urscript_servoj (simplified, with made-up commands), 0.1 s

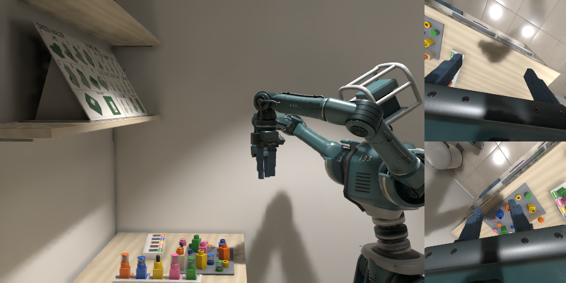R joints 136 51 -116 110 -57 93 -87, 386 -226 1220, -5 3 -100, 65 76 0, 46. L joints 132 23 -112 75 127 -97 47, 488 130 1289, 0 0 -100, 0 100 0, 110. Torso joints 487. Base. Camera 925 1581 1485, -18 -98 -7, -98 18 0
right: servoj([2.3745, 0.8987, -2.0190, 1.9150, -0.9979, 1.6158, -1.5193])
right: rq_move(149)
left: servoj([2.2954, 0.4076, -1.9547, 1.3155, 2.2176, -1.6884, 0.8160])
left: rq_move(0)
set_torso([0.487])
set_base([0.000, 0.000, 0.0000])

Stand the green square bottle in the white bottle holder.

right: servoj([2.3570, 0.9297, -2.0819, 1.8751, -1.0297, 1.5715, -1.3453])
